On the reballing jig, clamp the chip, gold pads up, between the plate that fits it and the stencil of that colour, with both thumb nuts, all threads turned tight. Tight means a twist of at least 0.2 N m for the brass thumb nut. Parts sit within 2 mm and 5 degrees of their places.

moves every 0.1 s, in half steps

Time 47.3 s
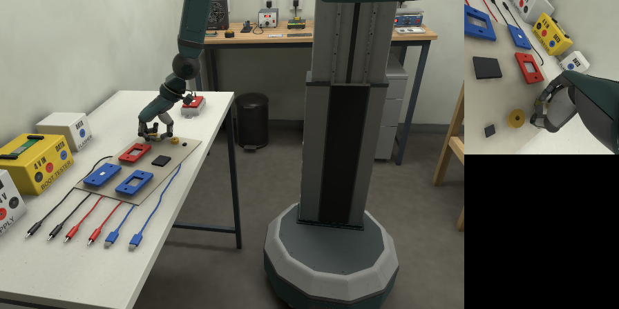C532 R438620461499600500402499481005t517529606i519556608m506543570e501487477

R501428506500502498500
R502418521500504498500m500500497
R509436554500510498500
R515462584500516498500
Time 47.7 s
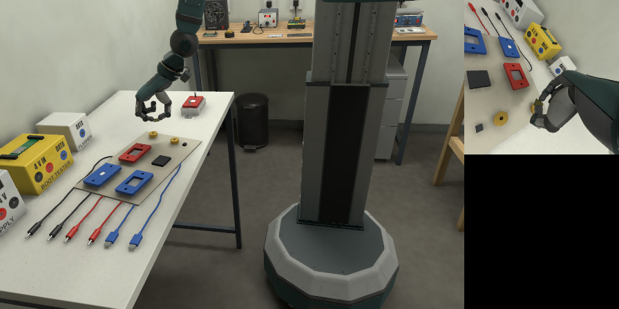C532 R439605467500600500401500485005t518529607i519556608m506543567e502473481

R521482599500518500500m500501498
R526492602500520500500
R532494603500520500500
R537494602500520498500
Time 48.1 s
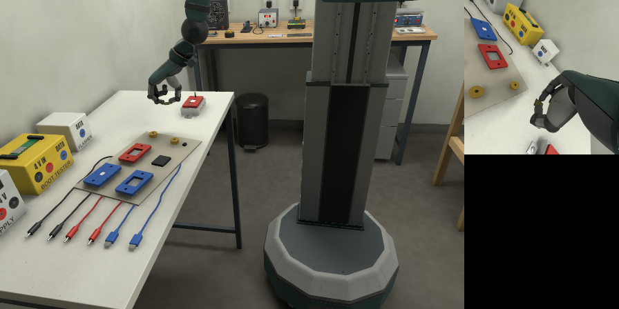C532 R444603487500600500400500499006t518529607i519556608m506544565e503467492

R539494600500520498500
R543494599500520500500
R546496596502520500500
R544496585500518500500
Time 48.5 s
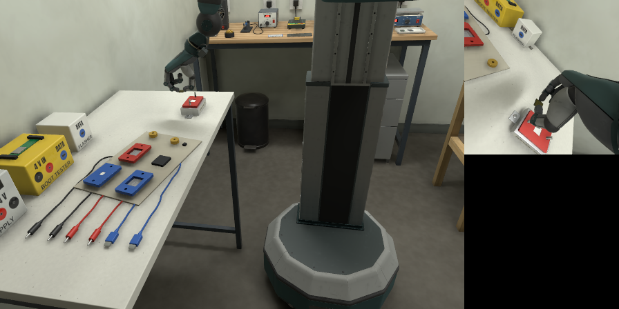C532 R453601507500600500401500514006t518529607i519556608m506544565e505464504

R537496564500514500500
R527498541500510498500
R512500523
hold
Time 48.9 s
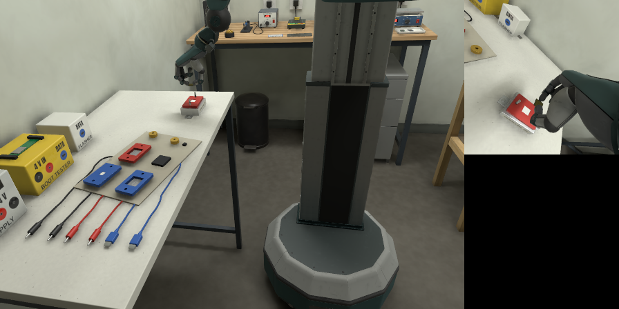C532 R459601517500600500402500522006t518529607i519556608m506544565e506462510

R500500502
hold
R500504500
R498524502498504502500
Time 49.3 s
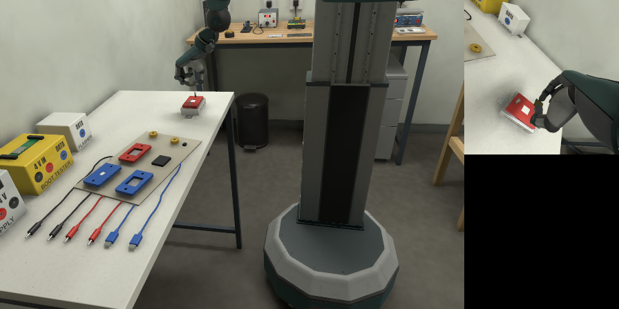C532 R459601517500600500402501522006t518529607i519556608m506544565e506463511

R497542504496508501500
R497552504496508501500
R500550502498506502500
R500540502
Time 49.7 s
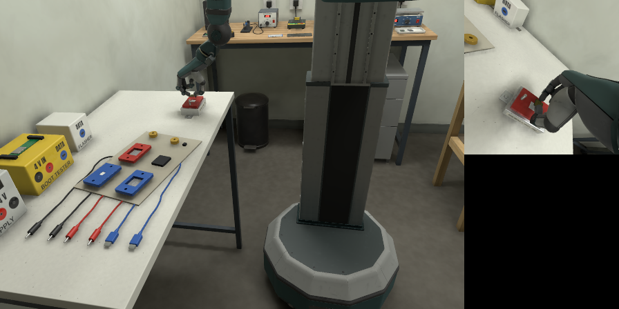C532 R458612518499600497404500526006t518529607i519556608m506544565e504472512

R500528502
R500514500
R500504500
R500500498500500500500
hold
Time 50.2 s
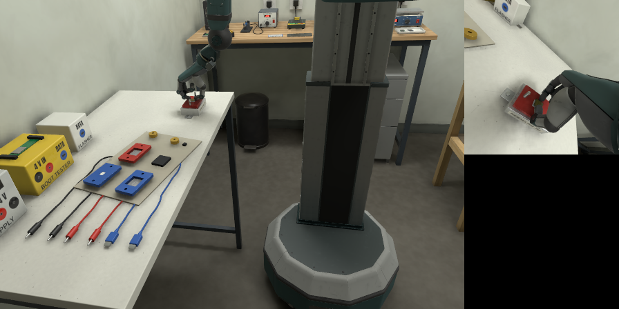C532 R458615518499600497404500527006t518529607i519556608m506544565e503476512

R500500500
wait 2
R500502498
R500504498
R500504500
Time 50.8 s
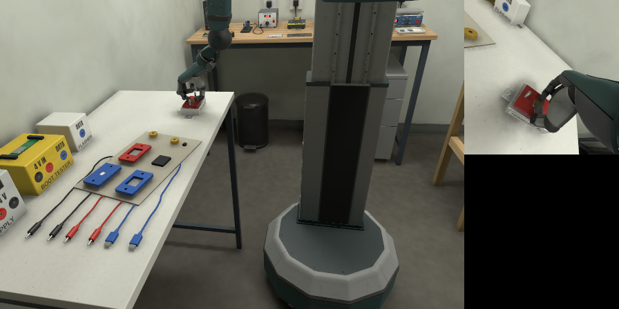C532 R458615518499600497404500526006t518529607i519556608m506544565e503476512

R500504500
hold
R502504500
hold
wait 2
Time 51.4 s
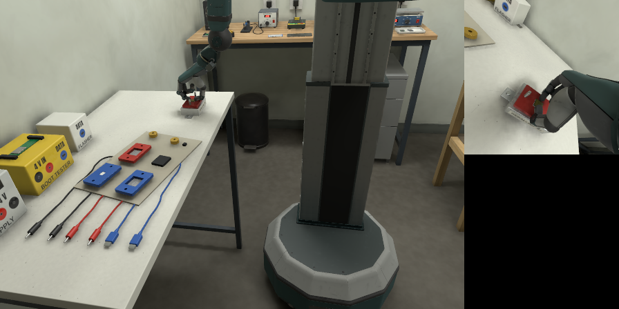C532 R458615518499600497404500527006t518529607i519556608m506544565e503476512

R500500500
hold
hold
hold
Rt499501499i500497499
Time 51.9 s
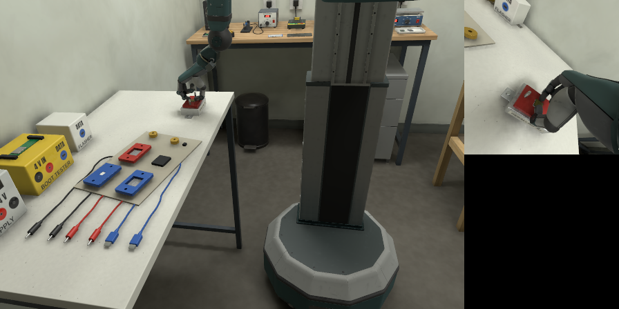C532 R458615518499600497404500527006t518529607i519556608m506544565e503476512

Rt500501500i500499500
Rt500498500i500502500
Rt500496500i500504500
Rt499494500i499510500m500500502
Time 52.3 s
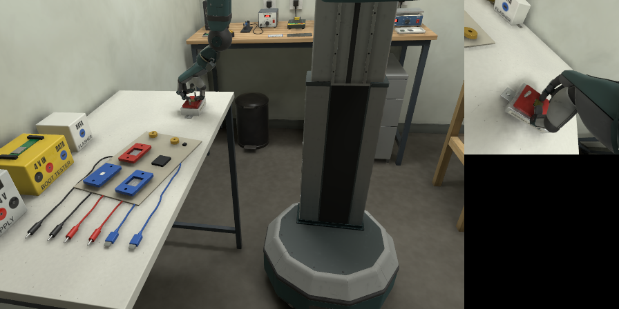C532 R458615518499600497404500527008t517528607i519557608m506544565e503476512

Rt500496500i499510500m500499505
Ri499509499m500499507
Ri499506499m500500506
R500498500t500502499i499500499m500500505
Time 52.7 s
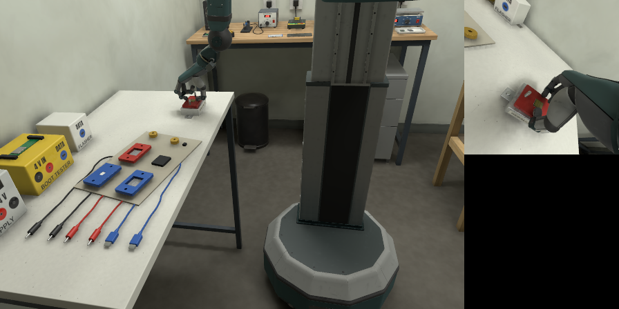C532 R458615518499600497404500527017t517524607i518568607m506543571e503476512

R500490500t500508498i501491498m500500501
R500478498502496500500t501515494i503484494m500500498
R500466498504492499500t502520491i504480490m500500497
R498464500506492499500t500497502i499505503m500500502
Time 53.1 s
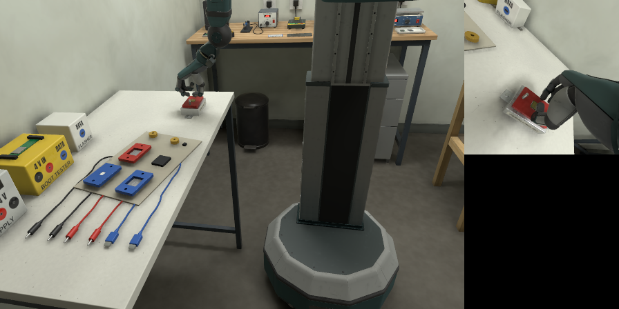C532 R458611518499600499403500524000t518537602i520554602m506544571e504472512

R500478500t499491504m500500502
Rt499489505
Rm500500501
hold
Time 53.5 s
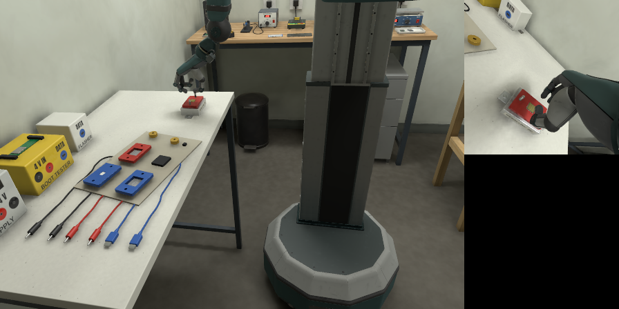C532 R458608518500600500402500522010t517529606i518565608m506543573e504470511

Rt500499501i500501501m500500501
Rt501495507i499507508m500501506
Rt500482516i500521516m498509529
Rt499469517i501534515m498537548
Rt500468511i503529508m498559543
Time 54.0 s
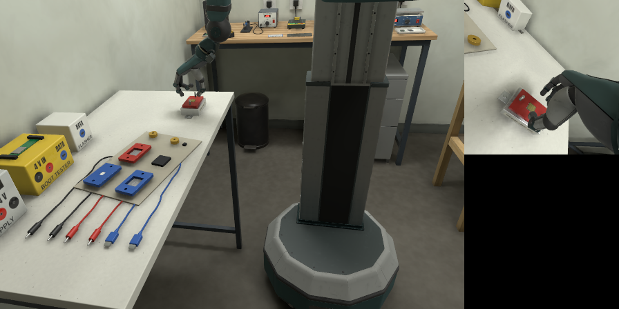C532 R458608518500600500402500522042t518512622i517587625m505551603e504470511

Rt499476502i504516501m499547524
Rt498488498i503507498m501528503
Rm500513499
hold
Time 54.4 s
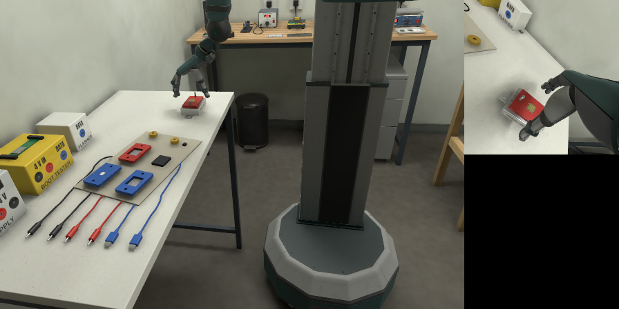C532 R458608518500600500402500522096t516489623i521602625m504601625e504470511

Rm500505500
R481502503
R456502506500498498500
R442504508
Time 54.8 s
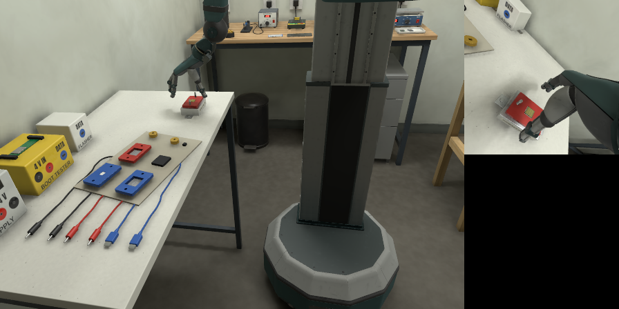C532 R454609518500600500402500522096t515488623i521602625m504606625e504471511

R439506509
R456510506
R477516504500500502500
R492514501
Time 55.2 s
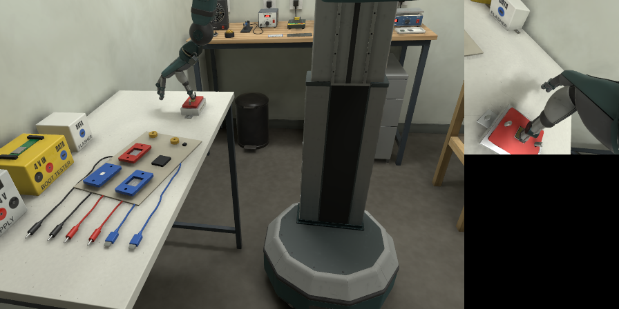C532 R445611520501600500402501521096t515488623i521602625m504606625e503476511

R496506501
R498502502
R501502504
R503502505
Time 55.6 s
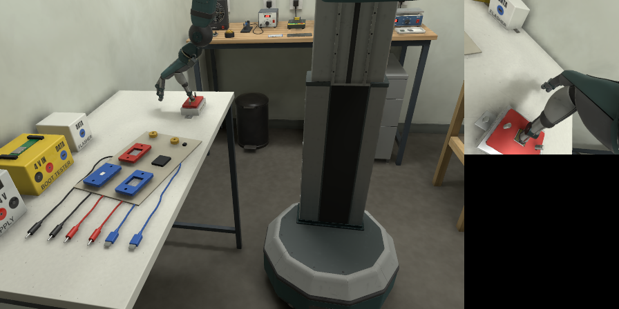C532 R444612520500600500402500521096t516486623i521602625m504606625e503477511

R506502501t500502501
R507502497
R505502495t499502501
R501502494t498501500
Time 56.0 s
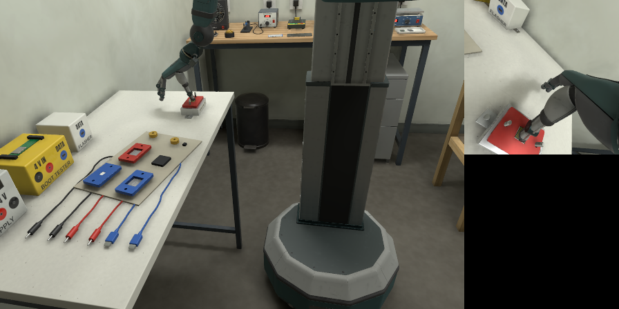C532 R445612520500600500402500521096t516488623i521602625m504606625e503476511

R499502494
R497502495
R496502497
R496502501t502501501
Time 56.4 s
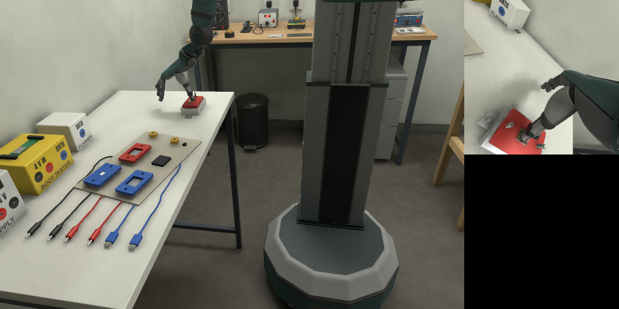C532 R444612519500600500402500521096t513487623i521602625m504606625e503476511

R495502505
R499502508t503502501
R503502507
R506502503
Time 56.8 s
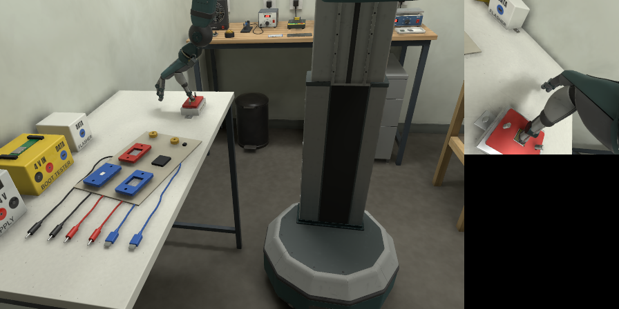C532 R444612520500600500402500521096t516486623i521603625m504606625e503477511

R506502501t500503501
R502502498t500503501
R501500496
R503488494t499502501
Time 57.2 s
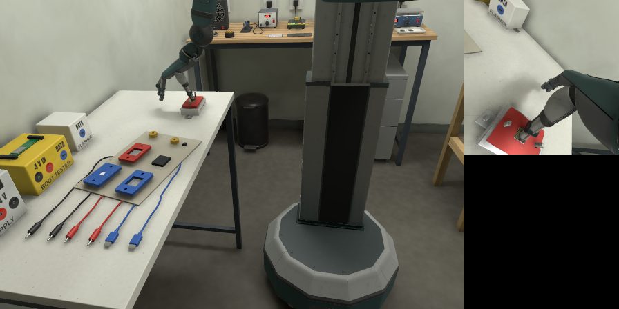C532 R445612520501600500402501521096t516488623i521603625m504606625e503476511

R507474495
R530462491t499500500
R557456486t499498499
R566462485
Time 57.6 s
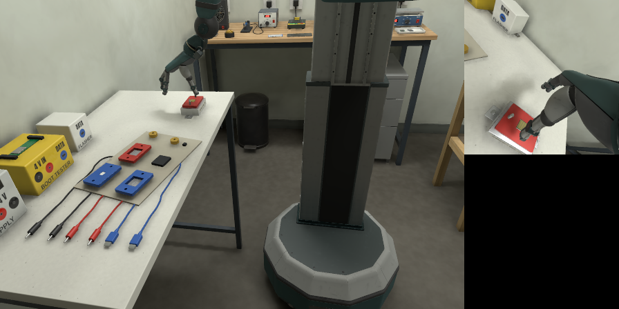C532 R451605518500600500402500521096t515490624i521603625m504606625e505468511

R555470488
R534482492
hold
R502500498
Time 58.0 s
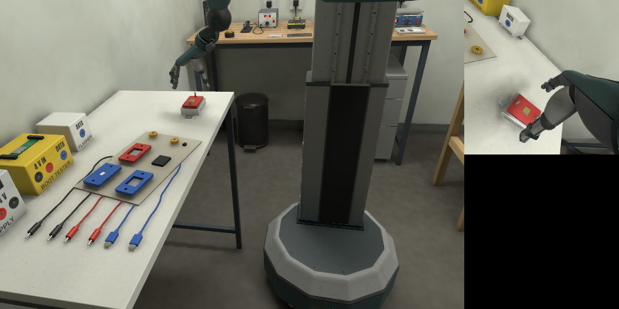C532 R459600516500600500402500521096t515488623i521603625m504606625e507462510

hold
hold
hold
hold
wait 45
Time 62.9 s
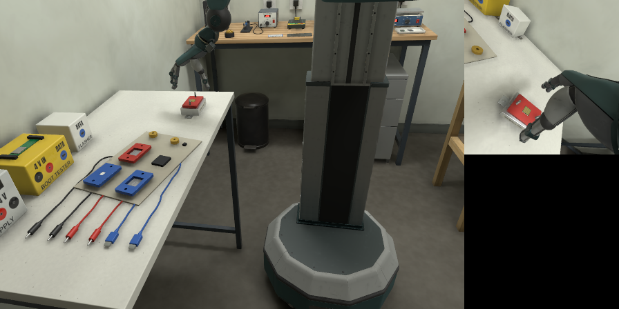C532 R459600516500600500402500521096t515488623i521604625m504606625e506462510

R483510503
R464522508
R449532513
R442534516
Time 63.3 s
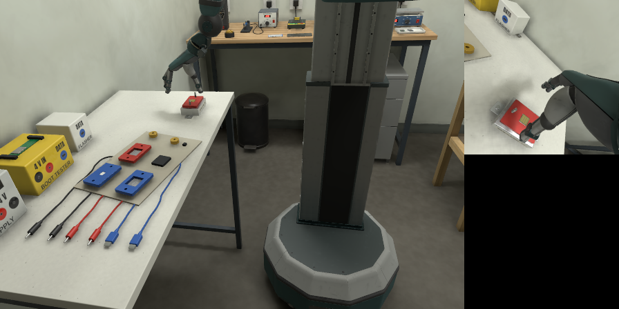C532 R451605518500600500402500521096t515488623i521604625m504606625e505467510

R449532513
R464528510
R481522505
R494518501
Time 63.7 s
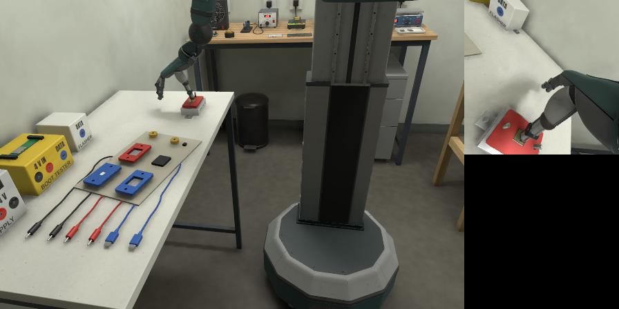C532 R444611520500600500402500521096t515488623i521604625m504606625e503475511

R498510500
R500504500
hold
Rt501501501
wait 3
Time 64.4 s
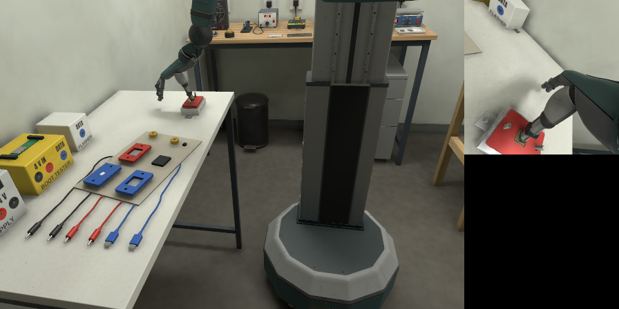C532 R444612520500600500402500521096t515488623i521604625m504606625e503477511

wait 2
R502502500
R502504500
R504504501
hold
R504504499
R505504497t501500499
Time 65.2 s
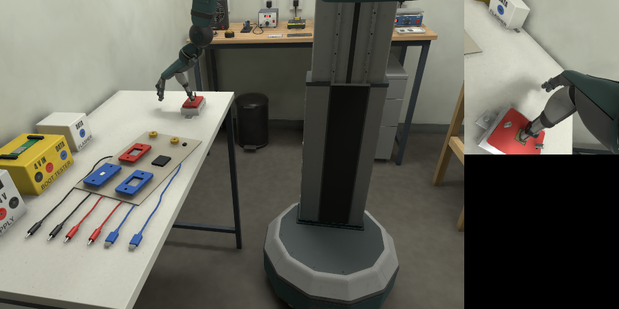C532 R444612520500600500402500521096t515488623i521604625m504606625e503477511

R507504497
Rt501499499
hold
R504500501t501501501
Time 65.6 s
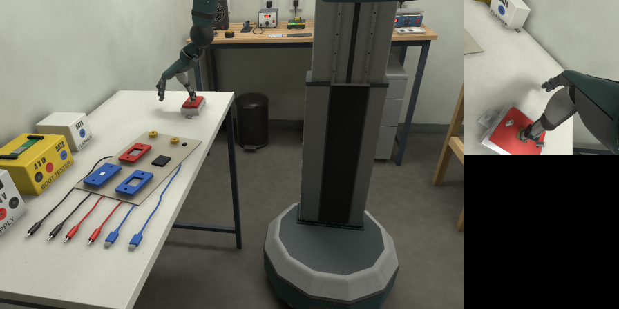C532 R445612520500600500402500521096t515489622i521604625m504606625e503476511

R506486499t501503501
R513470498t501503501
R534458492t500500501
R557456486t499497500
